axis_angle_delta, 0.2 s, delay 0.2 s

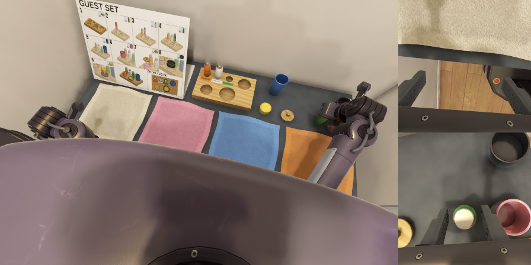R 537 -376 854, 43 -7 -90, -15 -99 0, 46. L 210 439 842, 0 0 -100, 0 -100 0, 110. Base. Head 14 68. Camera 109 14 1477, 36 9 -93, 24 -97 0

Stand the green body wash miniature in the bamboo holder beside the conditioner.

right position: 0.1 0.0 -0.3; rotation: -0.08 -0.97 -0.21 0.1; gripper: 4.1
left position: 0.0 0.0 0.0; rotation: -0.98 0.16 0.10 0.1
base: 0.0 0.0 0.0
